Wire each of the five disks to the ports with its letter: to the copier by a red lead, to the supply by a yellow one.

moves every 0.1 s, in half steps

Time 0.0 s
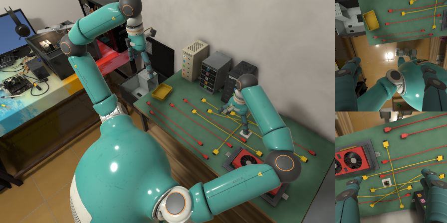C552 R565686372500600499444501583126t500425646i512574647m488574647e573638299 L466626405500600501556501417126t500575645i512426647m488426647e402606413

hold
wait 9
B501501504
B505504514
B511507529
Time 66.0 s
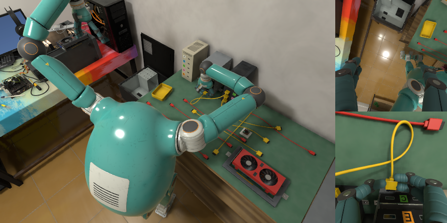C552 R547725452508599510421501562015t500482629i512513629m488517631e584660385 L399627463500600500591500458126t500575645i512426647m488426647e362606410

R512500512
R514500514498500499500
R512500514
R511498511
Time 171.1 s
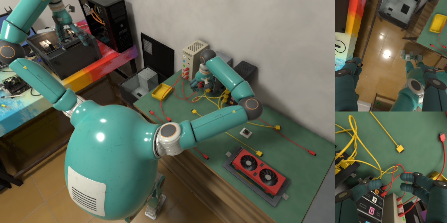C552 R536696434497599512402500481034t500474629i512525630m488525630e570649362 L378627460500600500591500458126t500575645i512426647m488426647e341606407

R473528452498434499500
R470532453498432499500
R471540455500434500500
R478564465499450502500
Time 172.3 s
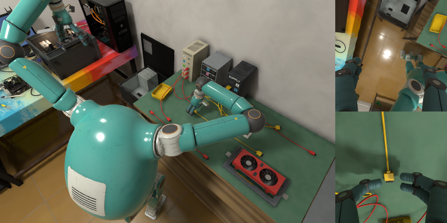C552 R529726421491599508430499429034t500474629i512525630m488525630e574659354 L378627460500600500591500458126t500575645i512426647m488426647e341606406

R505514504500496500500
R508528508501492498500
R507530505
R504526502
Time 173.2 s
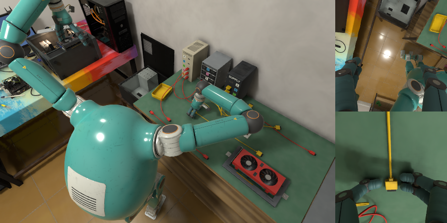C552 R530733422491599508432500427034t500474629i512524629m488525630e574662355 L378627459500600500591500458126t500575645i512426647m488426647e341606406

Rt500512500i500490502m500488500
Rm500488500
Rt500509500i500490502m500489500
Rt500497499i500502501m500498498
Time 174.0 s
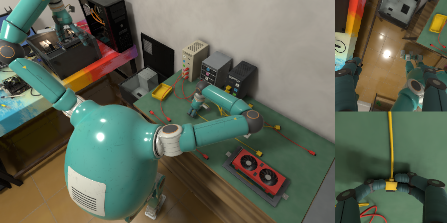C552 R530733422491599508432500427017t500482628i512514628m488517630e574662355 L378627460500600500591500458126t500575645i512426647m488426647e341606407

Rm500487495
hold
R500504500m500486494
hold
R500504500
R500498500
R500490500
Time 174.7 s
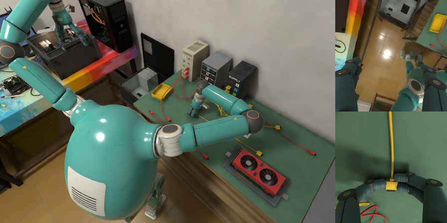C552 R530733422491599508432500427015t500482629i512513628m488517631e574662355 L378627460500600500591500458126t500575645i512426647m488426647e341606406

R499472502t500510495i500497499m500487494
R500454500t500507496i500499500m500488495
R500428500
R497406501
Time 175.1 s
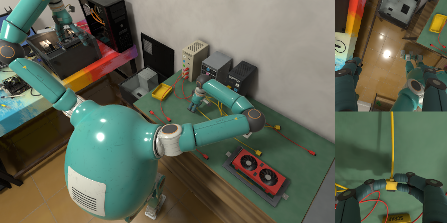C552 R530720422491599509432500427015t500482629i512513629m488517631e574658354 L378627460500600500591500458126t500575645i512426647m488426647e341606406

R491400507500506500500e492462508
R478412517500512500500t500508496m500488494e489466526
R456452533499522502500
R437492547499532502500
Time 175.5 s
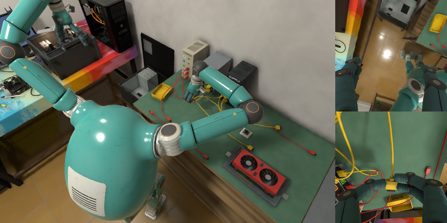C552 R523706428492599510423500436015t500482629i512513629m488517631e572652360 L378627459500600500591501458126t500575645i512426647m488426647e341606407

R429514555500536500500
R427522556500536500500
R427524554500536500500
R430522553500536500500
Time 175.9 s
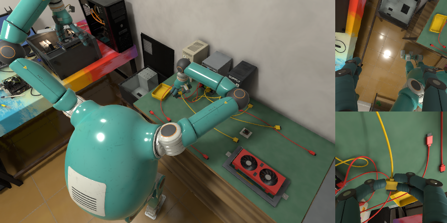C552 R507710440496599511409500460015t500482629i512513629m488517631e564656380 L378627460500600500591501458126t500575645i512426647m488426647e341606407

R439520548499530502500e459504567
R454514537501526503500e464500550
R489500521502524501500
R524488506502524501500
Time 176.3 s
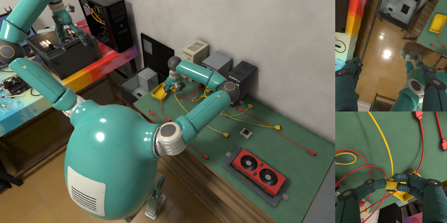C552 R500712447497599512402500479015t500482629i512513629m488517631e557656391 L378627460500600500591500458126t500575645i512426647m488426647e341605406

R548478500502528501500
R554474501503532499500
R556472502501534498500
R556472502500532500500
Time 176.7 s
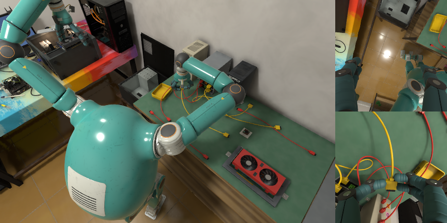C552 R512706447501599513400501503015t500482629i512513629m488517631e561654385 L378627460500600500591500458126t500575645i512426647m488426647e341606406

R556474502500532500500
R556474502501534498500
R556474502501534498500
R556474502501534498500
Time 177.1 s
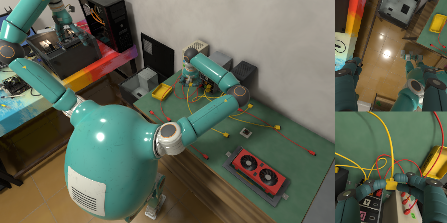C552 R525700448505599513404501529015t500482629i512513629m488517631e564651380 L378627460500600500591500458126t500575645i512426647m488426647e341606406

R556474500501534498500
R556474502500532500500e506484481
R556476502500532500500e505486483
R553486503501532498500e504490486
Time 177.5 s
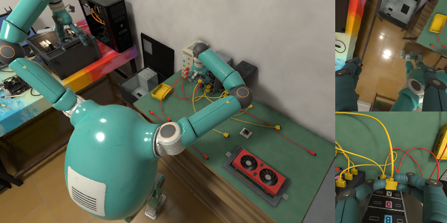C552 R537695448508599511414501552015t500482629i512513629m488517631e565648376 L378627460500600500591500458126t500575645i512426647m488426647e341606406

R548518505501528498500
R540548508501520498500
R534560517501512498500t500507497
R531552524
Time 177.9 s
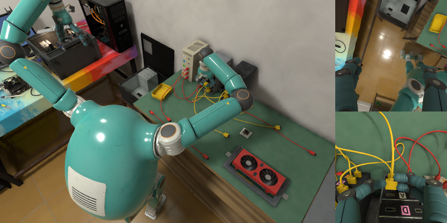C552 R546705451511599510422502563016t500482629i512513629m488517631e566651375 L378627460500600500591500458126t500575645i512426647m488426647e341606407

R524530525
R519512521
R512502512
hold
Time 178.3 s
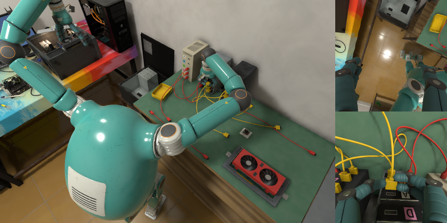C552 R550707454511599510422502563016t500482629i512513629m488517631e566654377 L378627460500600500591500458126t500575645i512426647m488426647e341606407

R500500500
hold
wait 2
R502500505497498503500
R507500509496498505500
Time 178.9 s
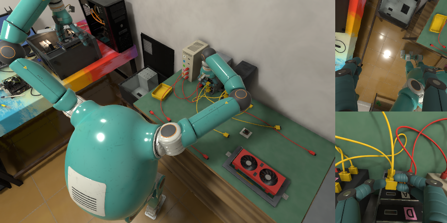C552 R550707455510599510422502562016t500482629i512513629m488517631e565654378 L378627459500600500591500458126t500575645i512426647m488426647e341606407

R507500509497498503500
R506500507
R506500507
R506500507
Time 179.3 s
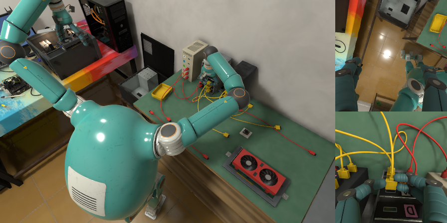C552 R551707456509599508421502561016t500482629i512513629m488517631e564654379 L378627460500600500591500458126t500575645i512426647m488426647e341606407

R508500508
R508500508t500508496m500487493
R506500507t500509495i500498499m500487492
Rt500511495i500497499m500486492
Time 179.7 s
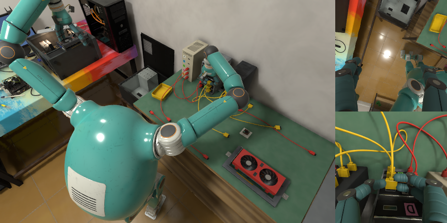C552 R552707457509599508421502561016t500482629i512513629m488517631e564655380 L378626459500600501591500458126t500575645i512426647m488426647e341606407

Rt500511494i500496498m500485491
hold
Ri500497499
R510500508
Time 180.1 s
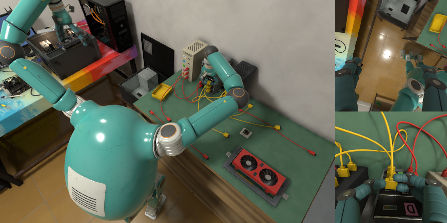C552 R552707457509599508421502561015t500482629i512512628m488517631e564655380 L378626459500600501591500458126t500575645i512426647m488426647e341606407

R512500512
R514502514
R515502517
R517502516t500512493i500494497m500487494
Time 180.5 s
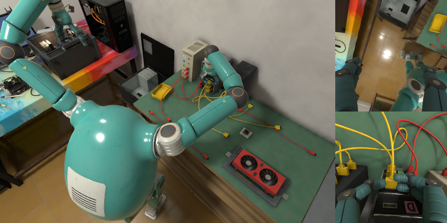C552 R553707458509599508421502561016t500482629i512513629m488517631e564655381 L378626459500600501591500458126t500575645i512426647m488426647e341606407

R519502517
R515502515
R517502516
R514502512
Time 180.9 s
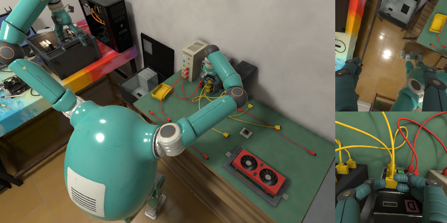C552 R553707459509599508421502561016t500482629i512513629m488517631e563655382 L378626459500600501591500458126t500575645i512426647m488426647e341606407

R508502508
R503502503
R498502499
R497502497
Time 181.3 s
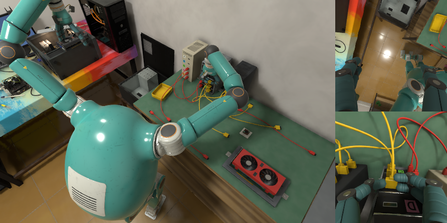C552 R553707458509599509421502561016t500482629i512513629m488517631e564655381 L378627460500600500591500458126t500575645i512426647m488426647e342606407

hold
Rt500510494i500496498m500488495
R498500499t500512493i500495497m500487494
Rt500511494i500495498m500488495
Rt500505497i500498499m500495498
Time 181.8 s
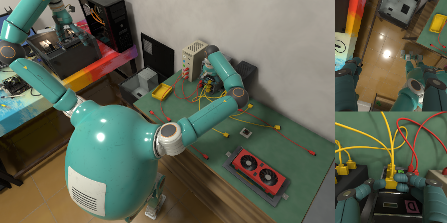C552 R553707458509599508421502562015t500482629i512512629m488517631e564655381 L378627460500600500591500458126t500575645i512426647m488426647e341606407

Rt500499500i500501500m500500501
Rt500498500i500502500m500502500
Rt500497500i500503500m500503500
Rt500496500i500504500m500504500
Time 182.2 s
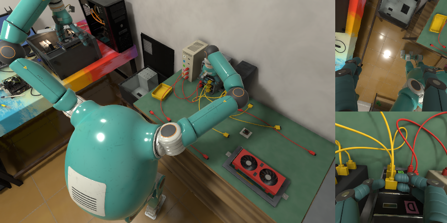C552 R553707458509599508421502561021t500479629i512515629m488519631e564655381 L378627460500600500591500458126t500575645i512426647m488426647e341606407

Rt500492500i500509501m500507500
Rt500495500i500509501m500506499
Ri500507501m500504499
hold
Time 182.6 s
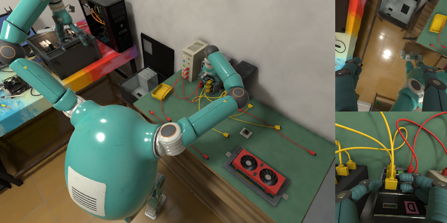C552 R553707458509599508421502561034t500473629i512524630m488525631e564655381 L378627460500600500591500458126t500575645i512426647m488426647e341606407

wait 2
Rt500504500i500499501m500498500
R492488492t500504499i500499500
R484472482t500502500m500499500e503482488
R475446477t500501499i500498499m500499499e501470487
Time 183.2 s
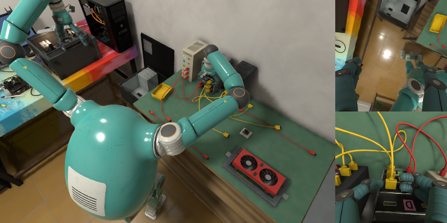C552 R551705456509599508421502561030t500477629i512524630m488524630e564653379 L378626460500600500591500458126t500575645i512426647m488426647e341606406

R471426477500496500500t500506498i500495498m500495498e498466488
R458442476499486502500t500510495i500491496m500491496e498470488
R444474474499474502500t500498501i500501501m500501501e500488494
R433500474500468500500t500501501i500498501m500498501e503498493
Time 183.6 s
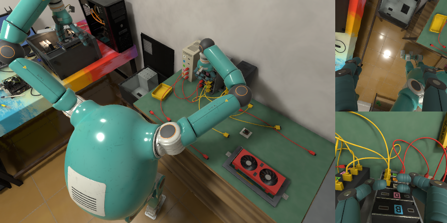C552 R542693451508599509415501553018t500483626i512518628m488518628e564648377 L378627460500600500591500458126t500575645i512426647m488426647e341606407

R430518475500466500500t500495504i500503503m500503503
R430524475499466502500m500501501
R430526475499466502500t500498501
R430526475500464500500t500499500
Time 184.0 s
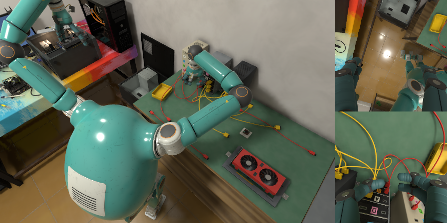C552 R526697445505599511404501529025t500478630i512520631m488521630e565649377 L378627460500600500591500458126t500575645i512426647m488426647e341606406

R431526473500464500500
R430526475499466502500
R430526475499466502500
R430526475499466502500
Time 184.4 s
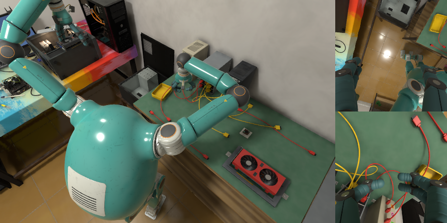C552 R511703439501599512400501502025t500478630i512521631m488521631e563652381 L378627460500600500591500458126t500575645i512426647m488426647e341606406

R433526474499466502500
R433526474499466502500e485504526
R430526475500466500500e483506530
R430526475500466500500e479510535
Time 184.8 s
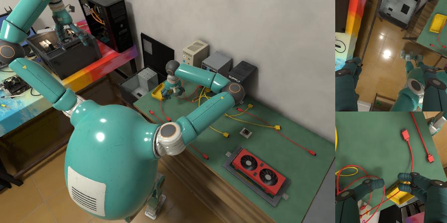C552 R495709434498599512403501476025t500478630i512521631m488521631e560653387 L378626460500600500591501458126t500575645i512426647m488426647e341606406

R430528475499466502500e476518537
R430526475499464502500e472518540
R432526476500464500500
R432524476500466500500
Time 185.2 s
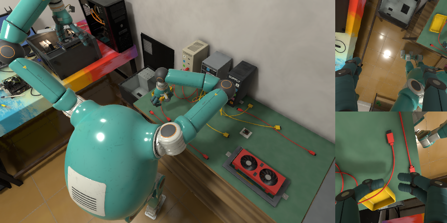C552 R480715428494599510413500451025t500478630i512521631m488521631e553657396 L378627460500600500591501458126t500575645i512426647m488426647e341606406

R430526475499468502500
R437528476499468502500
R446526479500472500500
R464528487500482500500
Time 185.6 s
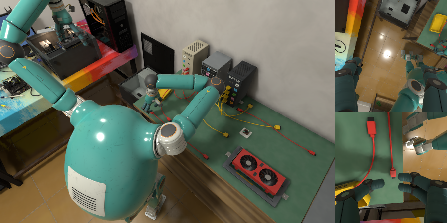C552 R466721423492599508427500432025t500478630i512521631m488521631e544661405 L378627460500600500591501458126t500575645i512426647m488426647e341606406

R484530496
R496522498
hold
hold
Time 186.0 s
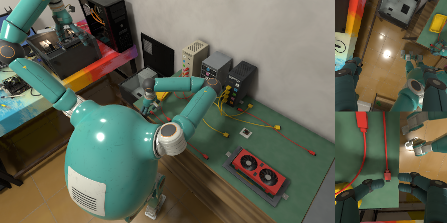C552 R464725422491599508429499429025t500478630i512521631m488521631e542665406 L378627460500600500591501458126t500575645i512426647m488426647e341606406

R507514505
R513530510502500501500
R512534507
R506528502
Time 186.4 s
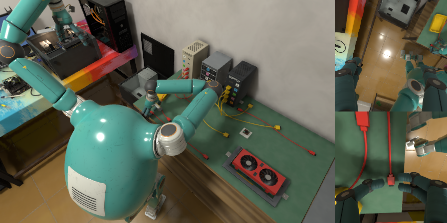C552 R465730423491599509429500429025t500478630i512521631m488521631e544668405 L378627460500600500591500458126t500575645i512426647m488426647e341606406

R500522500
R500516500
hold
Ri500501502
R502506501t500509500i500493501m500492500
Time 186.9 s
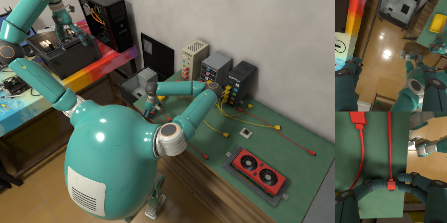C552 R465733423491599509429500429025t500478629i512520629m488521631e544670405 L378627459500600500591500458126t500575645i512426647m488426647e341606406

Rt500502499i500500501m500498499
Rt500507497i500496499m500495498
Rt500510495i500493498m500492496
Rt500511495i500492498m500491496
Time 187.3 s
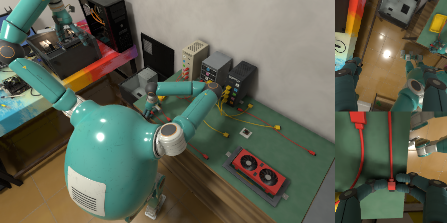C552 R465733423491599509429500429015t500484628i512517628m488516629e544670405 L378627460500600500591500458126t500575645i512426647m488426647e341606407

Ri500493498m500492497
Rt500508496i500493499m500491497
hold
Rt500509495i500493498m500490496
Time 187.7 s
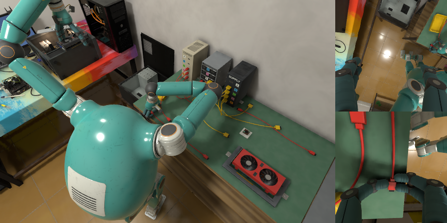C552 R465733423491599509429500429010t500487628i512514628m488515630e544670405 L378627459500600500591500458126t500575645i512426647m488426647e341606406

R500502500t500510495i500492498m500489496
R502496501m500489495
R502484501
R500466500t500509494i500494497m500490495
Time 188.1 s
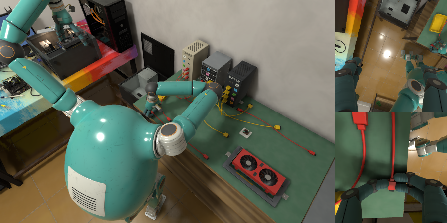C552 R466732423491599509429500429009t500487628i512513629m488514630e544669405 L378627460500600500591500458126t500575645i512426647m488426647e341606406

R512448507502508501500t500507496i500496498m500492496e513460490
R537438520502524501500e528450475
R562440533500538500500
R580452542500548500500
